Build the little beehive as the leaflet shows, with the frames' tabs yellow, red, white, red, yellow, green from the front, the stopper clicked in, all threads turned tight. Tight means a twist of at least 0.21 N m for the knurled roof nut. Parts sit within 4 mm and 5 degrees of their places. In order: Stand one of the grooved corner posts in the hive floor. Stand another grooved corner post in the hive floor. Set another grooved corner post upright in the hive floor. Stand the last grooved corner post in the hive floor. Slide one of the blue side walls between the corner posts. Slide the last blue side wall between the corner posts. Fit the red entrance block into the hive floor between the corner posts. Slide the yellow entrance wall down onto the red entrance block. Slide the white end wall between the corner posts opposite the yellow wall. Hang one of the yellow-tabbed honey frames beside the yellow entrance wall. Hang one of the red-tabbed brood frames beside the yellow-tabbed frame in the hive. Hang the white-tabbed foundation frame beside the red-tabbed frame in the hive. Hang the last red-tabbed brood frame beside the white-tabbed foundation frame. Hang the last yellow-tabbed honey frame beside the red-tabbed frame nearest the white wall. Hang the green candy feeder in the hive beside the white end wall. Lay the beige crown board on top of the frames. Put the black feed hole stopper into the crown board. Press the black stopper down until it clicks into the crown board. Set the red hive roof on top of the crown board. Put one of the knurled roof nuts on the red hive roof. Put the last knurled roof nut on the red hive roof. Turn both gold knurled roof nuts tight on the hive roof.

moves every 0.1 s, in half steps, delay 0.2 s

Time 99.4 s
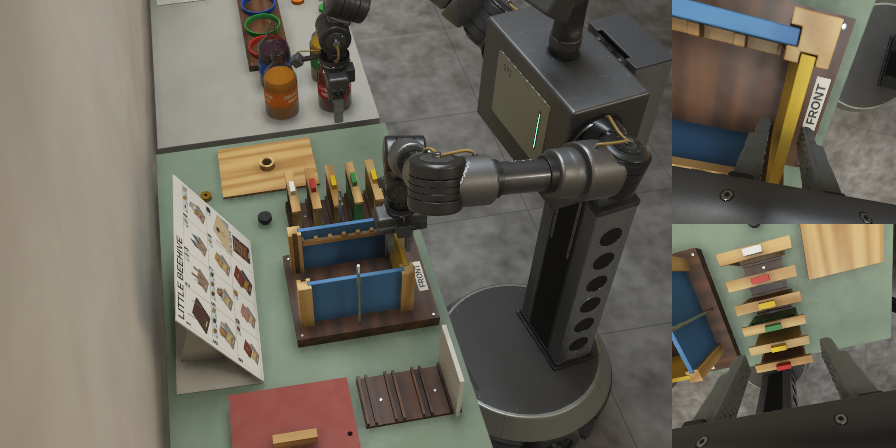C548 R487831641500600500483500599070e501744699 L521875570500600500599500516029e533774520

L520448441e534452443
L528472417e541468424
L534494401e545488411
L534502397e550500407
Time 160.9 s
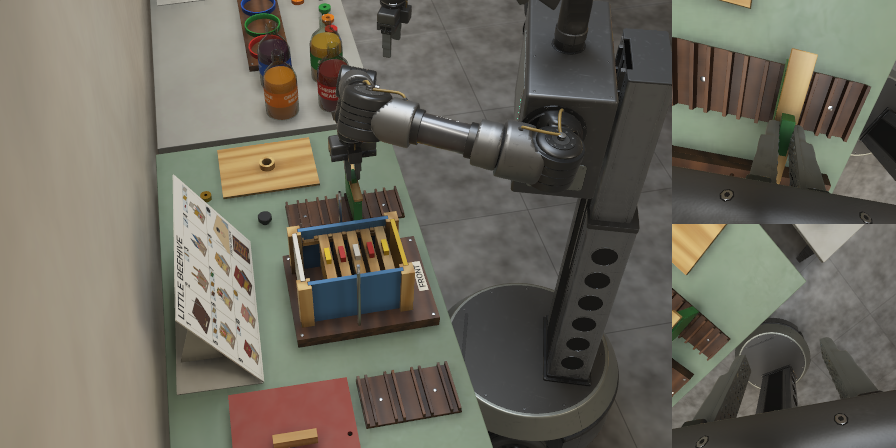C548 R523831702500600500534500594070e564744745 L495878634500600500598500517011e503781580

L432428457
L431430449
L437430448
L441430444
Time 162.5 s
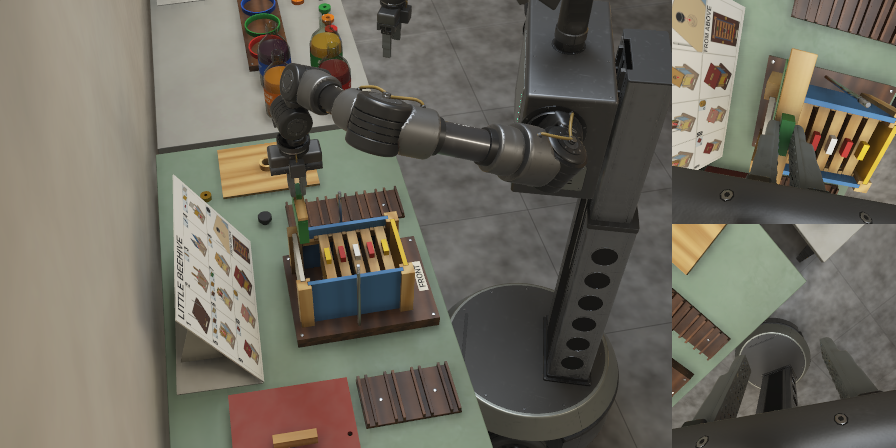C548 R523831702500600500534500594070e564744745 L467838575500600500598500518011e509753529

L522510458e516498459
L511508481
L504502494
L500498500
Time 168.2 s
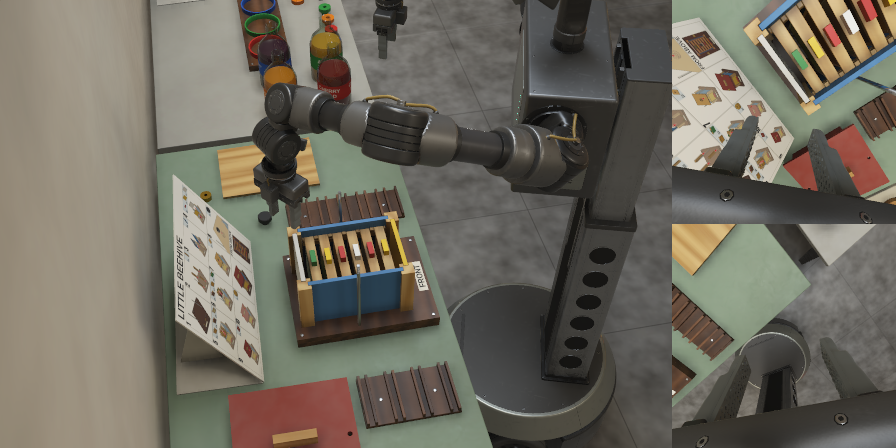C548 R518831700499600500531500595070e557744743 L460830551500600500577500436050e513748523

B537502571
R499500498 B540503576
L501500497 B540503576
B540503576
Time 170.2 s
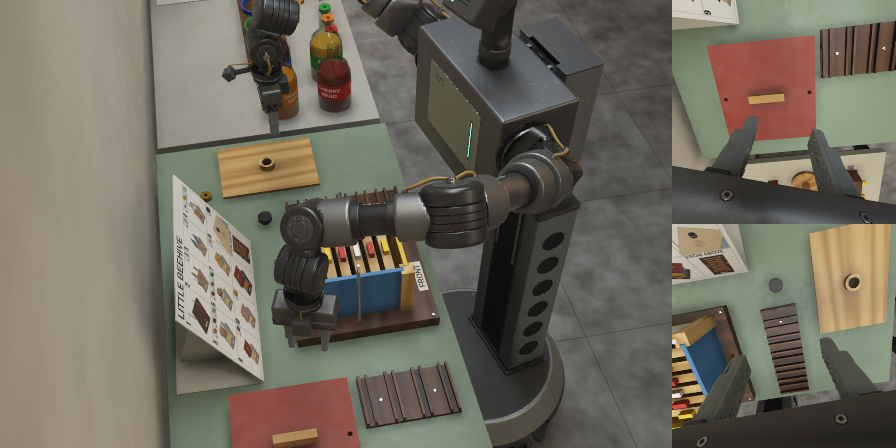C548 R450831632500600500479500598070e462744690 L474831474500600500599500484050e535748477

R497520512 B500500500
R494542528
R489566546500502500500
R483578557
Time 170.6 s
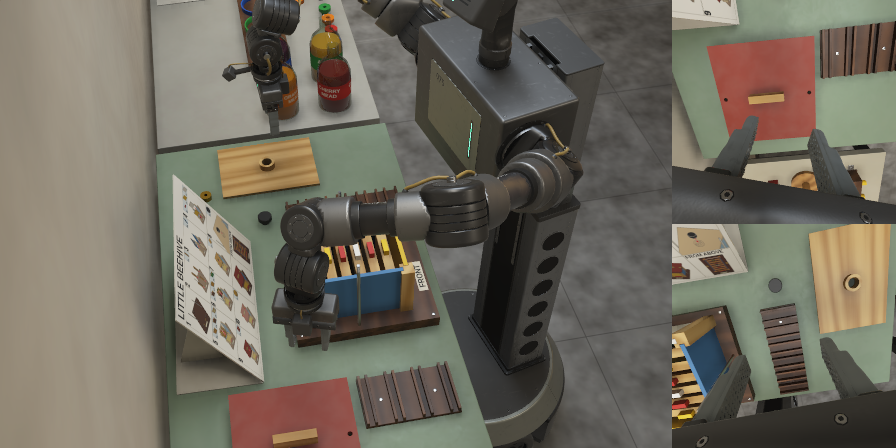C548 R449832633500600500479500598070e462745691 L474831474500600500599500484050e535748477

R483588562
R483590562500502500500e494558543
R483590562e498562546
R483590562e500574549
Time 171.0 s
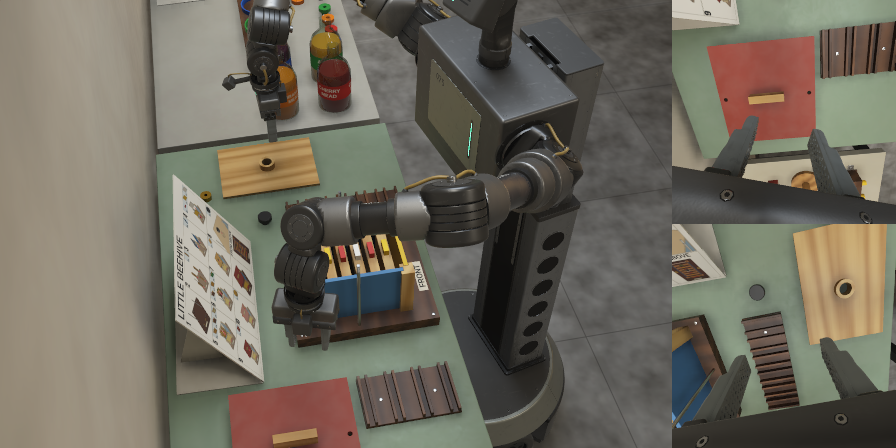C548 R446848643500600500480500598070e459756699 L474831475500600500599500484050e535748477

R484592563500502500500e502580550
R484590563e508576547
R482590564e512576543
R483588562e516578541
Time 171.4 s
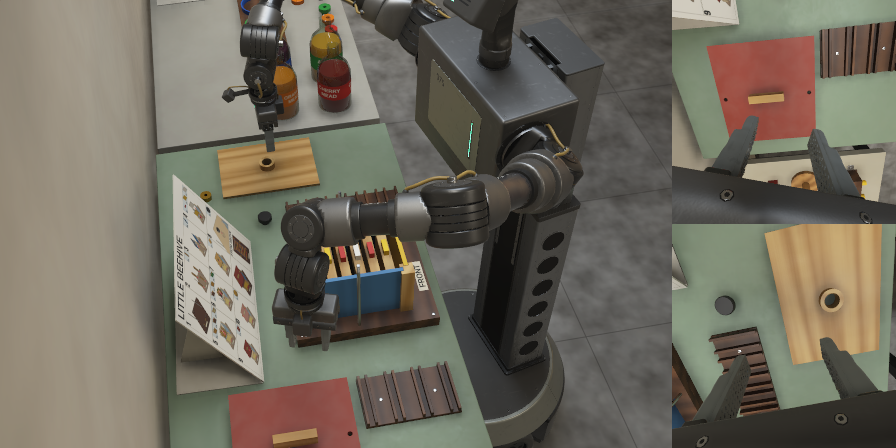C548 R443869658500600500481500598070e459775711 L474831474500600500599500484050e535748477

R483586560499502503500e518570536
R485582556
R488568548500502500500
R493548535
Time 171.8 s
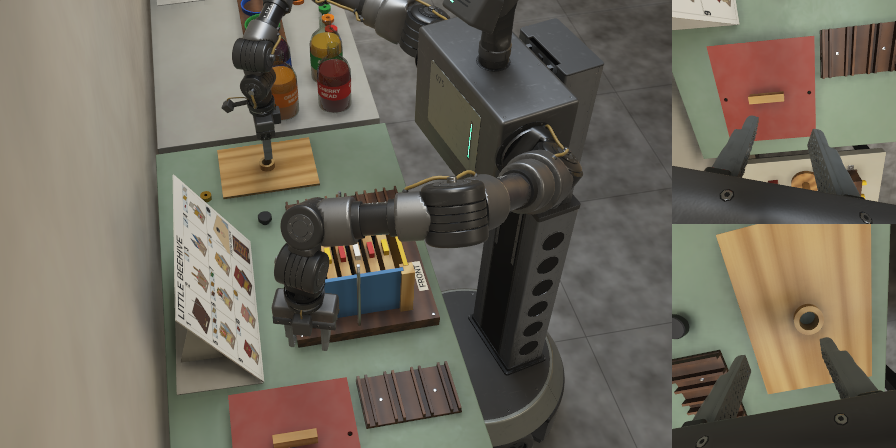C548 R439885669500600500482500598070e462786717 L474831474500600500599500484050e535749477

R494522516
hold
hold
R502500499
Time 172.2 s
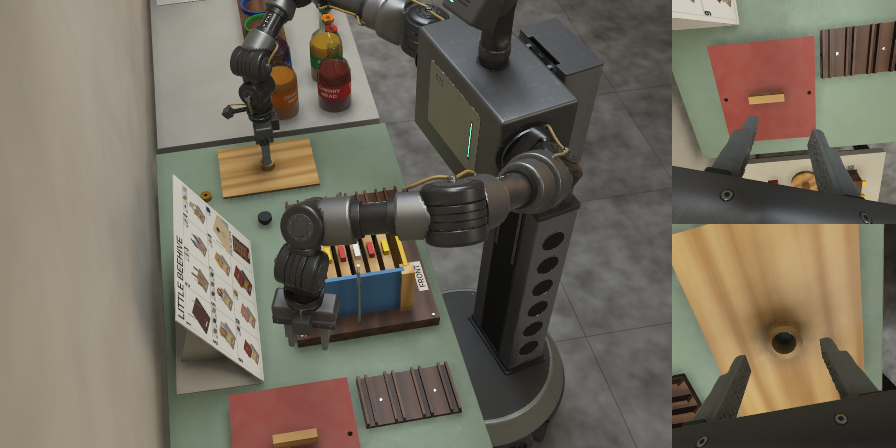C548 R437896676501600500483500598070e463792719 L474831474500600500599500484050e535749478

R502504499
R502522499501502502500
R502540499
R502548499
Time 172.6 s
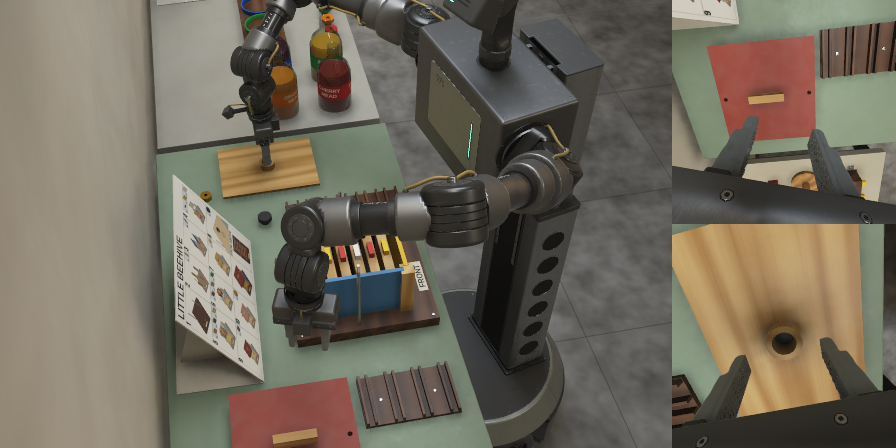C548 R438896676500600500483500598070e463792719 L474831474500600500599500484050e535749478

R500542500
R500528500
R502514499
hold
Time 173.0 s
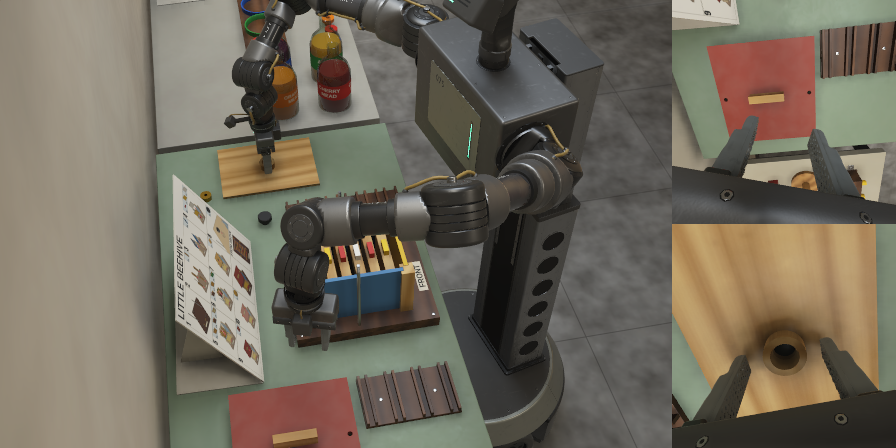C548 R438906676500600501484499599070e461797717 L474831474500600500599500484050e535749478

hold
R500500500498500501460
R500500500500500500460
R500500500500500500460
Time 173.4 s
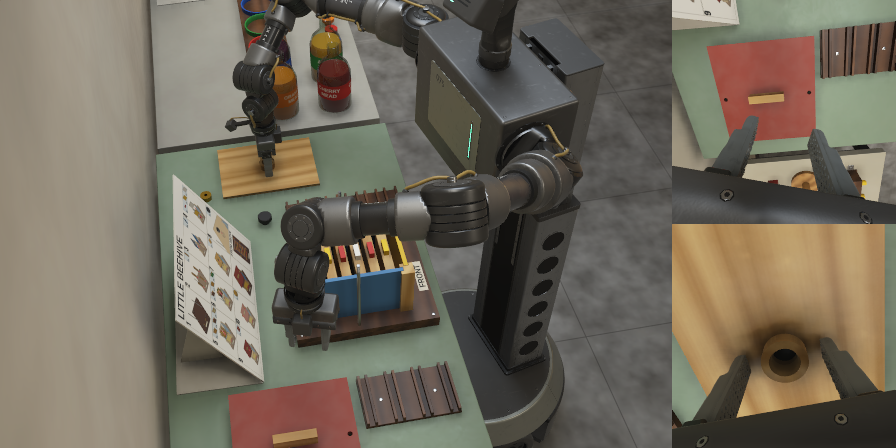C548 R438907676500600500483500599070e462798717 L474831474500600500599500484050e535749478

R500498500500500500460
R500498500500500500460
hold
hold
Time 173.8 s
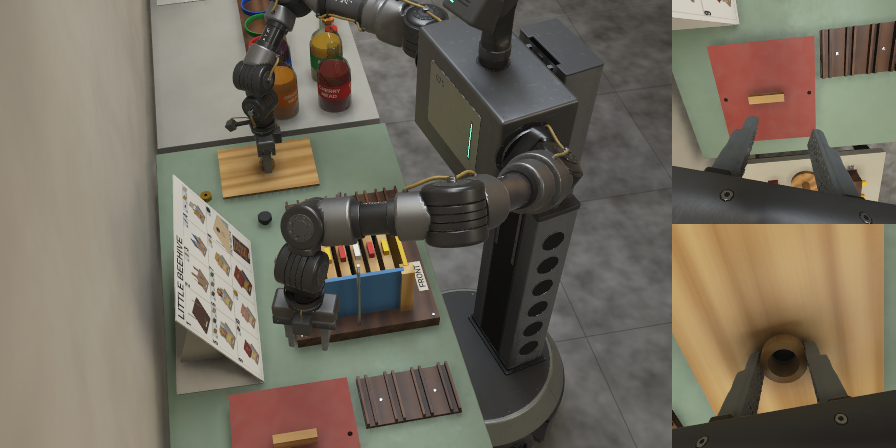C548 R438907676500600500483500599040e462798717 L474831474500600500599500484050e535749478

hold
R501474497
R504446494
R510418480
R520406463
R528404444
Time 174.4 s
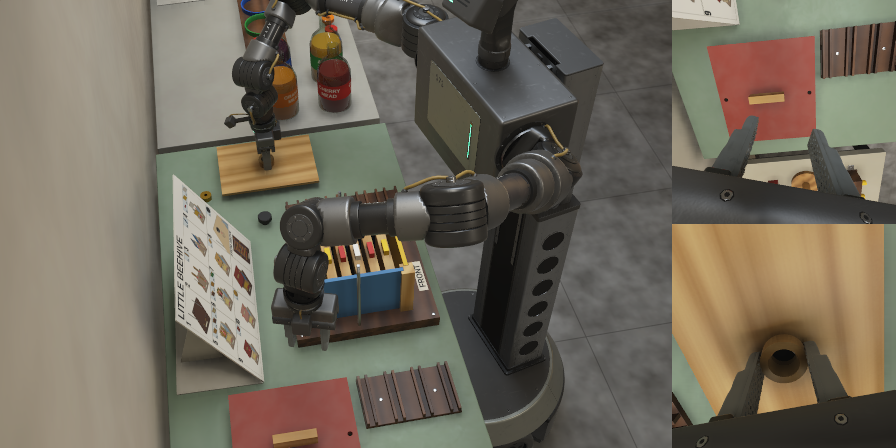C548 R438900675499600500483500599040e463794719 L473831474500600500599500484050e535749478

R535414430
R538420423
R539420421
R537420422e472448443
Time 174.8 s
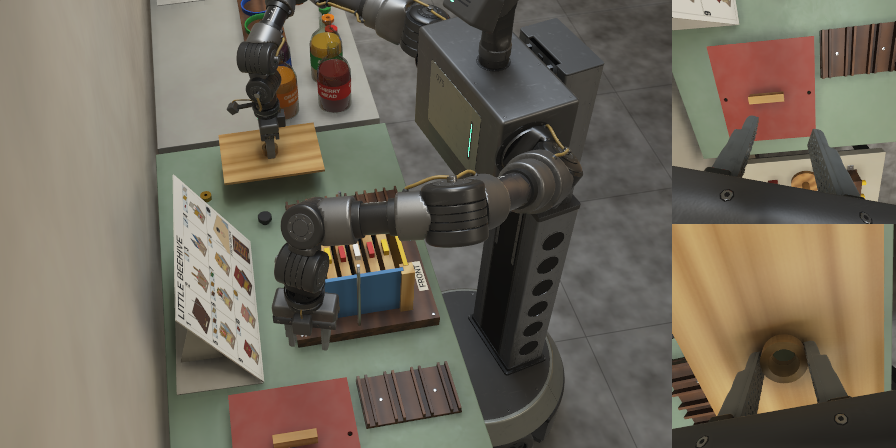C548 R444882663499600500484500599040e460785714 L474831474500600500599500484050e535749478

R539420421e474428433
R540420423e480420432
R540420423e486422427
R539418421e494414425
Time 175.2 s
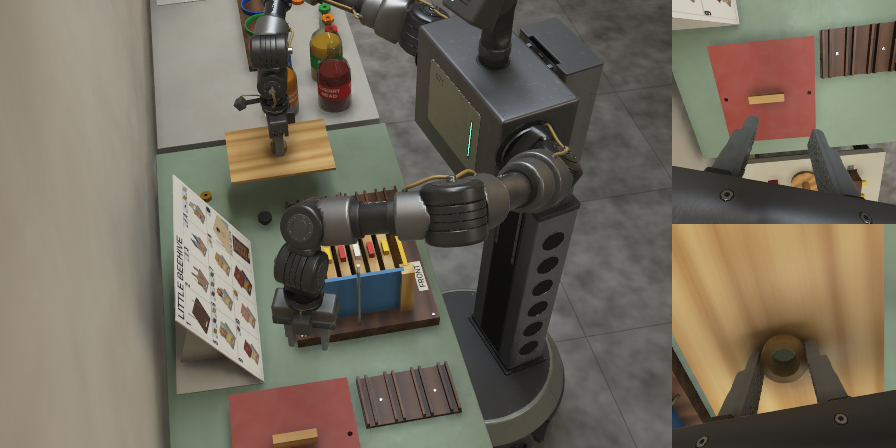C548 R452865648499600500484500599040e455772702 L474831475500600500599500484050e535748477

R539420421e501414424
R538420423e507422428
R539422421e510432429
R543432414e509442422
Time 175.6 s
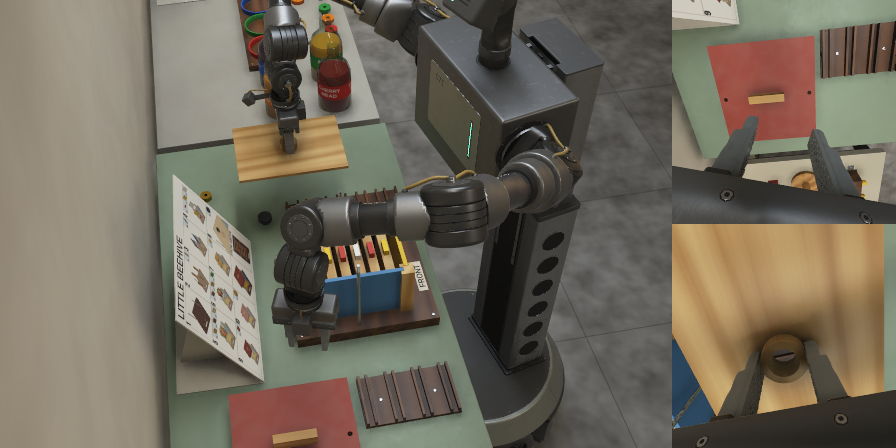C548 R459851634499600500484499599040e454759690 L474831474500600500599500484050e535749477

R546446408e510450411
R548466403e509462400
R550482398e507476392
R553492394e511486386
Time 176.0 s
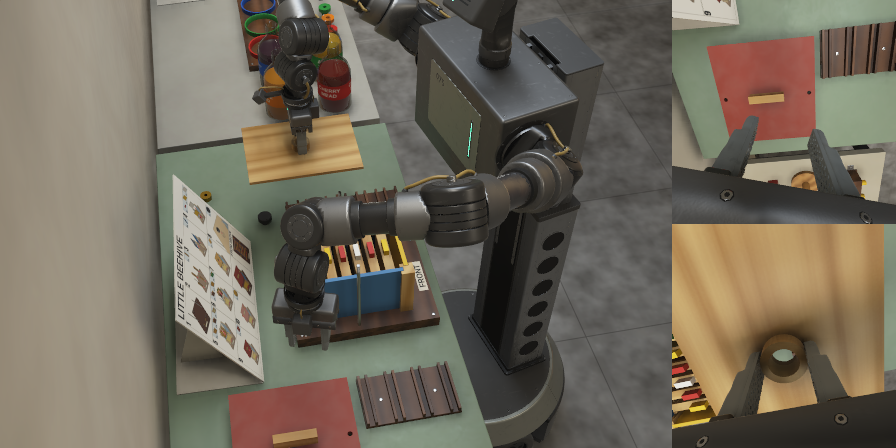C548 R467837617499600500484499599040e456747673 L474831475500600500599500484050e535748477

R552496397e516492387
R552498397e522494389
R551500395e527498391
R550502398e531502396
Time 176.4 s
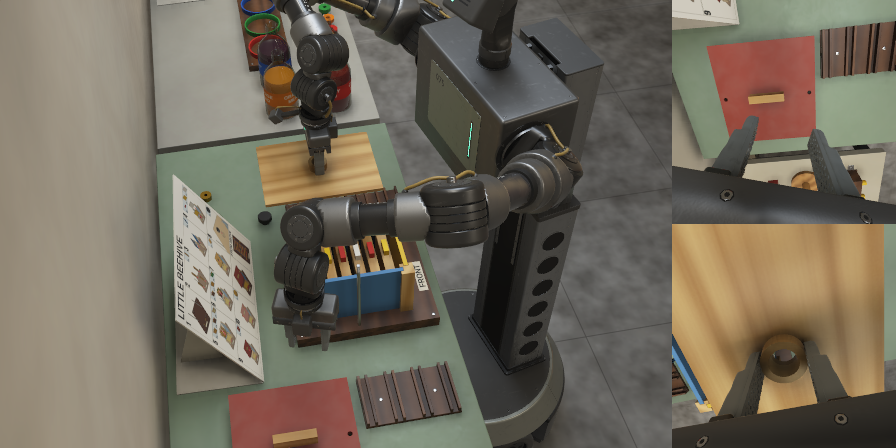C548 R478835596499600501484499599040e459743650 L474831474500600500599500484050e535749477

R549510400e535510398
R544536416e526528407
R534570437
R516594465
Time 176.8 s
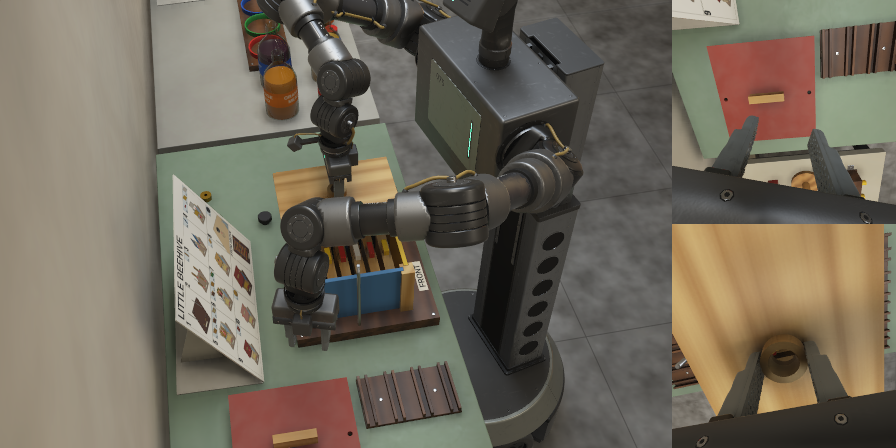C548 R489837572500600501483499599040e467746622 L474831474500600500599500484050e535748477

R503600488
R498584501
R500562504
R501530502498498501500
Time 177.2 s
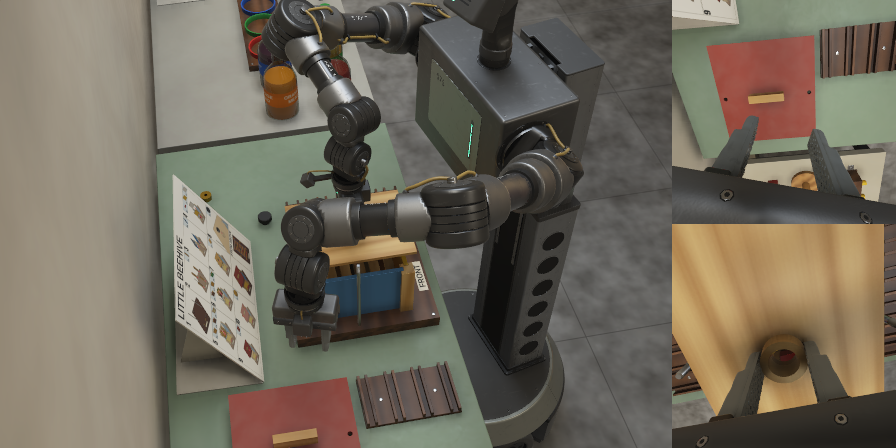C548 R493853565500600501483499599040e466756613 L474831474500600500599500484050e535748477

R501510502
R501498502500500500500
hold
R498500501
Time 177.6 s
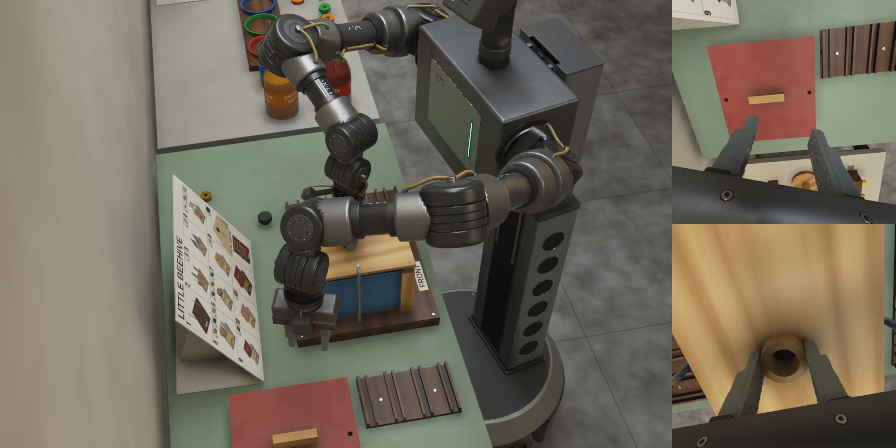C548 R493862565499600500483500598040e465763611 L474831474500600500599500484050e535748477

R498510501
R501518502
R501520502500502500500
R501518502
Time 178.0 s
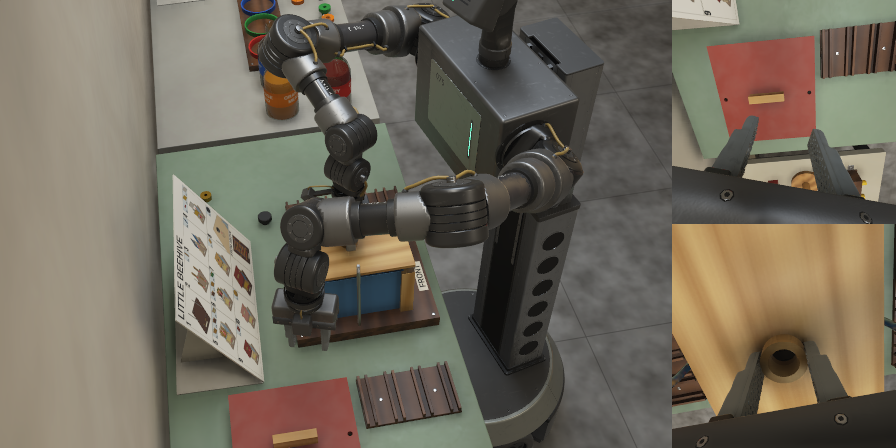C548 R493863565500600500483500599040e464765611 L474831474500600500599500484050e535748477

R501512502
R500502500
hold
hold
